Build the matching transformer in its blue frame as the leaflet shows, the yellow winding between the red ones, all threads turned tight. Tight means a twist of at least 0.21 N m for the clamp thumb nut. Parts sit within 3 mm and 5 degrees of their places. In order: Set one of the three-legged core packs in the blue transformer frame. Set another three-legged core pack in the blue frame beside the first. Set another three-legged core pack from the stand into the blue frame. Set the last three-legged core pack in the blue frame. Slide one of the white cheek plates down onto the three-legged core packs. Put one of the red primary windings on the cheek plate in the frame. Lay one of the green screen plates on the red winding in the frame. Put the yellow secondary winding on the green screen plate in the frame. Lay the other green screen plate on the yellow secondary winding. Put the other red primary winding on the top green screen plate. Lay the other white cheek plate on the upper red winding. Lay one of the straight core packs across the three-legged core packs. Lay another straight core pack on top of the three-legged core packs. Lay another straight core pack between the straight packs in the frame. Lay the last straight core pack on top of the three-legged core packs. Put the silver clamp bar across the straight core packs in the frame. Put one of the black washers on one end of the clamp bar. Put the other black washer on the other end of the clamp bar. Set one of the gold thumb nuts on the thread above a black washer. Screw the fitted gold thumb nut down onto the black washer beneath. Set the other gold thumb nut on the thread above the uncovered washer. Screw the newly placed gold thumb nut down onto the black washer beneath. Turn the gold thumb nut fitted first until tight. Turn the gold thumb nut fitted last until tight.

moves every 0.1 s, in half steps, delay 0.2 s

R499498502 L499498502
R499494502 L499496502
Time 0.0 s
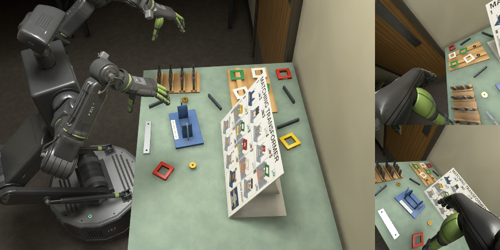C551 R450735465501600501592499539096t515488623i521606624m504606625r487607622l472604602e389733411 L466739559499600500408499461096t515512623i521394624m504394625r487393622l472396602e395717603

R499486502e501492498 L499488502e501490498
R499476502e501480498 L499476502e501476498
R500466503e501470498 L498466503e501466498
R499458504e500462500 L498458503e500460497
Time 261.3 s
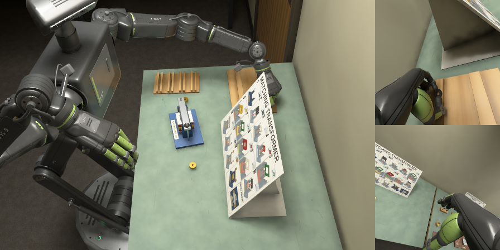C551 R440683380501600501598499480096t515488623i521606624m504606625r487607622l472604602e359683369 L559806524499600501455499589006t518468606i518437607m506457564r490459557l479459552e482737568

L499472502m500499499r500498499
Li501505498
Lt500497499i500503499
L498498499m500500502r500501501l500500501
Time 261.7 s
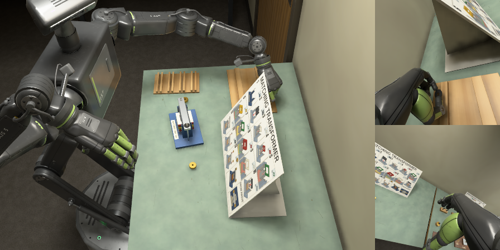C551 R440683380501600501598499480096t515488623i521606624m504606625r487607622l472604602e359683369 L559800525499600501455499589007t518468606i518437607m506455563r490457556l478459551e482734571

L497490500500502500500m500501503r500501502e503490500
L495456504500508500500m500501503r500501503l500501502e503472510
L492418507500514500500l501501502
L478402509500518500500
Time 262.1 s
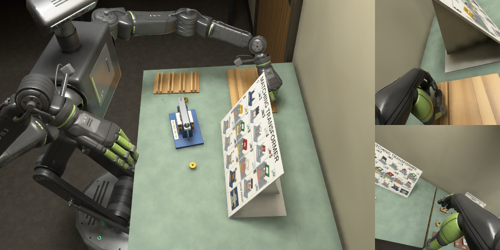C551 R440683380501600501598499480096t515488623i521606624m504606625r487607622l472604602e359683369 L559799524499600501456499590007t517468606i518437608m506456565r490458557l478459552e483732571

L460406512500520500500
L435424518500522500500m500500501
L417442522499524502500e466470570
L408466525500524503500t501496498i501504498m500500499r500500499l500499499
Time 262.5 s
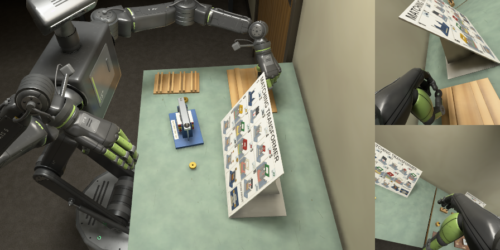C551 R440683380501600501598499480096t515488623i521606624m504606625r487607622l472604602e359683369 L553780526500600501469499595007t517468606i518437608m506456566r490458559l479460554e479723582

L400484524500524503500t501495498i501505498m500499498r499499498l500499498
L397496519500524503500t501494497i501505497m500500497
L396500514499524502500i501506497m500499498r500499498
L396500504499524502500l500500499
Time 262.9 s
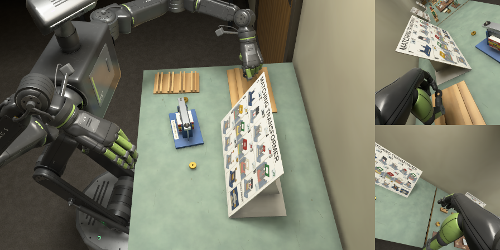C551 R440683380501600501598499480096t515488623i521606624m504606625r487607622l472604602e359683369 L533773531499600501486498599007t518468606i518438608m506455565r490457558l478459552e469721596

L395500495500524503500t500493497e457494540
L398498482500522503500m500500499e467488530
L398500472499522502500
L402500463499524502500
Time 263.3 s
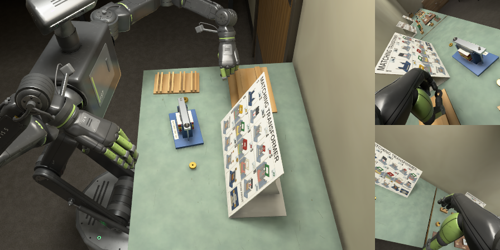C551 R440683380501600500598499480096t515488623i521606624m504606625r487607622l472604602e359682369 L511773531499600502503498600007t518468606i518438607m506455563r490457556l478459551e460719605

L406500455500524503500
L409502450502524501500t500494498i501505498
L412508450500522500500t500495498
L418524452499520502500t500497499i501503499m500500501
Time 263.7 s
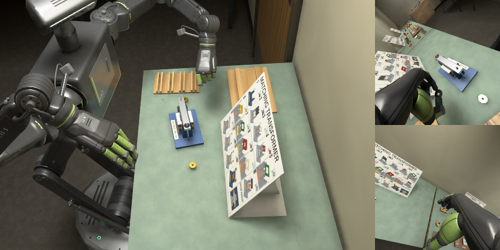C551 R440683380501600500598499480096t515488623i521606624m504606625r487607622l472604602e359683369 L490773523498600502520498598007t518468607i518438607m506455562r490457556l478459551e459720606

L429536458499518502500m500501502r500501501l501500501
L457526477i500503499m500501503r500501502l501501502
L485510493m500501503
hold
